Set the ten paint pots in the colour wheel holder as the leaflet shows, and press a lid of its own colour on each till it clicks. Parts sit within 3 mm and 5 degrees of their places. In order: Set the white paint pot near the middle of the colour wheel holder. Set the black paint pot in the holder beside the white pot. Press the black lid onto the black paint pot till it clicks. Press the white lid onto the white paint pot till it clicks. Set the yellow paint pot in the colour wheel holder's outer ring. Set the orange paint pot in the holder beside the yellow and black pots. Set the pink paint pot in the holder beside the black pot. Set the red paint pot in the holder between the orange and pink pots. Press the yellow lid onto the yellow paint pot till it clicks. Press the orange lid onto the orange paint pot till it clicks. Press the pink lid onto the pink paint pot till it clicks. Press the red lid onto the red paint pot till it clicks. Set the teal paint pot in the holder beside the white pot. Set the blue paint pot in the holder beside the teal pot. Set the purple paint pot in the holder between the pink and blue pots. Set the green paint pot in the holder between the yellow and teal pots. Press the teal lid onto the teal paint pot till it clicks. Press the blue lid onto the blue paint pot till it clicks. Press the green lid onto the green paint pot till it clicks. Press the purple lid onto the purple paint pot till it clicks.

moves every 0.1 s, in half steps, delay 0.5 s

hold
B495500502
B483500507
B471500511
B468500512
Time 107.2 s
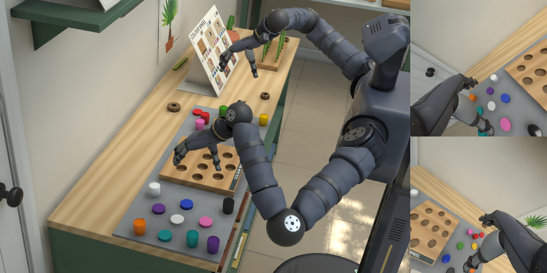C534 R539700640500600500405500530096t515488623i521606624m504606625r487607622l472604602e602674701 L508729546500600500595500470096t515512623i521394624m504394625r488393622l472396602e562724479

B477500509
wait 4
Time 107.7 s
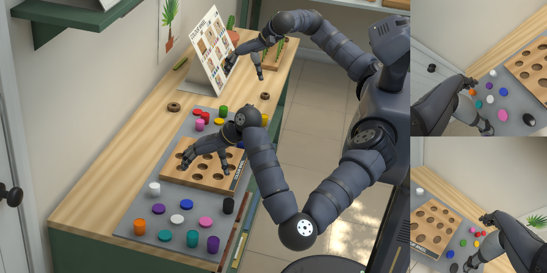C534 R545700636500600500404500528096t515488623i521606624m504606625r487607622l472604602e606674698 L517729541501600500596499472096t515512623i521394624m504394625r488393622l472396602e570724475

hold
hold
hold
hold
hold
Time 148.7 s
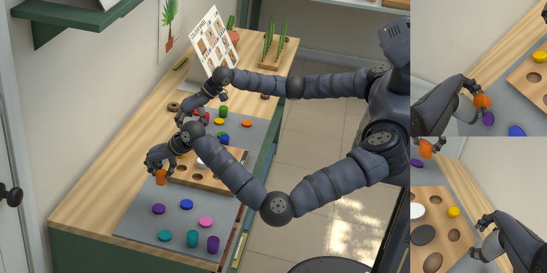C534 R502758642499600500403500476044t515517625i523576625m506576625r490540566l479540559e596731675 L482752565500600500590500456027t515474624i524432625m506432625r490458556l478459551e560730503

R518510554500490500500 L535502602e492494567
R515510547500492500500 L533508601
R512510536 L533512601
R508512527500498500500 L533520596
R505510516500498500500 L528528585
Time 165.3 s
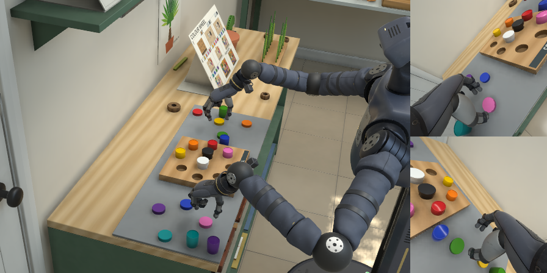C534 R527761667500600500400500493049t515515625i524579625m506579625r490540566l478539560e620737698 L517766538500600500581500441050t515486625i524421625m506421626r490460566l478461559e590729465

hold
hold
R500502500
hold
hold
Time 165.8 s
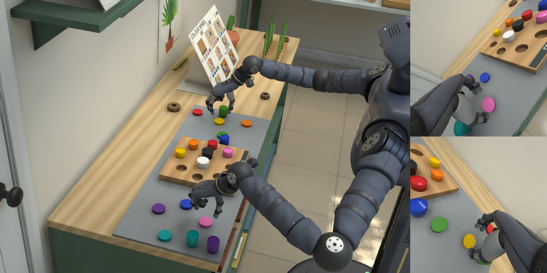C534 R530765684500600500400500493049t515515625i524579625m506579625r490540566l478539560e629736704 L517766538500600500581500441050t515486625i524421625m506421626r490460566l478461559e590729465

hold
R499512502
R499526502
R499538502
R499542502
R500538500
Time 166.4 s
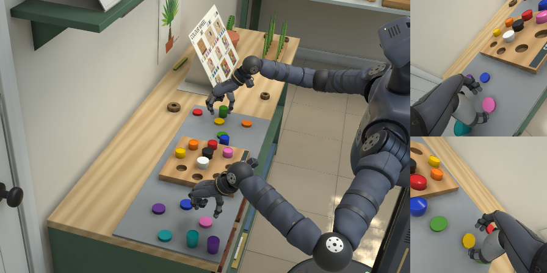C534 R530766684500600500400500493049t515515625i524579625m506579625r490540566l478539560e629736704 L517766538500600500581500441050t515486625i524421625m506421626r490460566l478461559e590729465

R501528498
R501516498
R500506500
hold
hold
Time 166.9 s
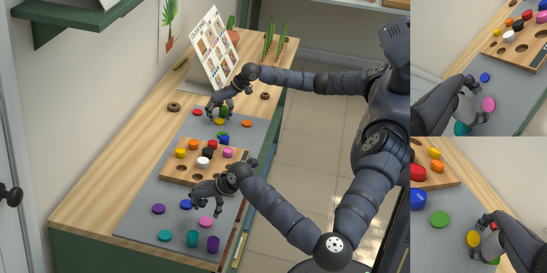C534 R530774685501600500400501493049t515515625i524579625m506579625r490540566l478539560e630739703 L517766538500600500581500441050t515486625i524421625m506421626r490460566l478461559e590729465

R500502500t500509500i499491500m500492500
Rt500512500i499488500m500488500
Rt500512500i500488500m500488500
R500502500t500505500i500494500m500498500
Rt501507498i500498499m500499499
Rt501513497i499496498m500496498r500500498l501500498
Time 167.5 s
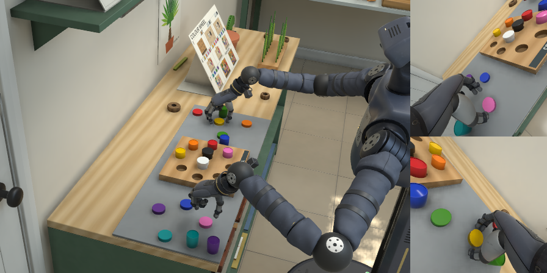C534 R530777684500600500400500493049t515514625i524578625m506578625r490540566l478539560e631740702 L517766538500600500581500441050t515486625i524421625m506421626r490460566l478461559e590729465

Rt502518496i499494498m500493497r500500497
Rl501500497
Ri499492499r500500497
Ri499492498r500500497l501500498
Rr500500497l500500498
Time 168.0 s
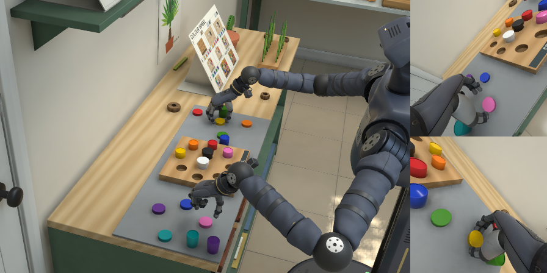C534 R530777684500600500400500493037t515518625i524569626m506571626r490540566l478539560e631740702 L517766538500600500581500441050t515486625i524421625m506421626r490460566l478461559e590729465

hold
R500500500r500500497l500500498
R500498500
R497488496m499493498l500501498
R494474490r499501498l500501498
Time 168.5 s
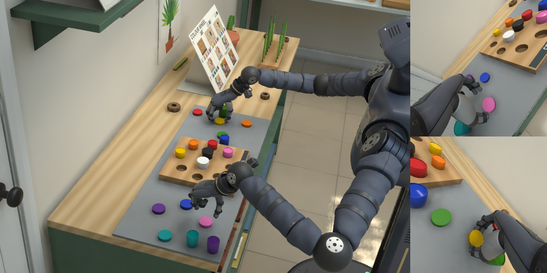C534 R530777684500600500400500493035t515520625i524570625m507570625r491540561l479539556e631740702 L517766538500600500581500441050t515486625i524421625m506421626r490460566l478461559e590729465

R483464470
R469462441
R456464418r500502499l500501499
R450466410
R448470404
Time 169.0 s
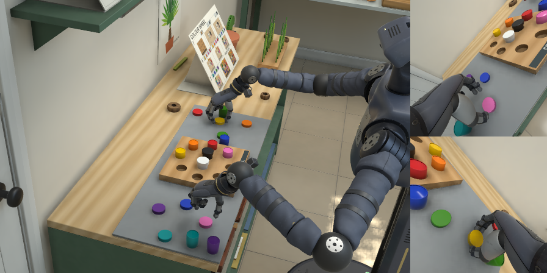C534 R529775684500600500400500493035t515520624i524570625m506570625r491540558l479540553e631740702 L517766538500600500581500441050t515486625i524421625m506421626r490460566l478461559e590729465

R447474402
R447478402e432482441
R447480402
R448482404
R447484402
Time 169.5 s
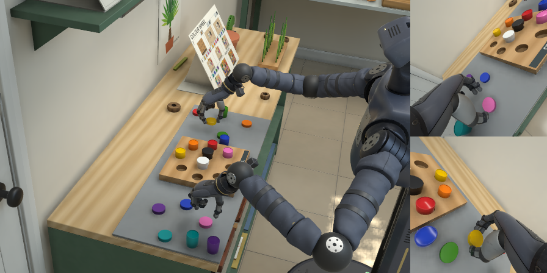C534 R519765665500600500400500493035t515520624i524570625m506570625r490542556l478541551e618738695 L517766538500600500581500441050t515486625i524421625m506421626r490460566l478461559e590729465

R450490405
R453494412
R462500428
R475504451
R486508476
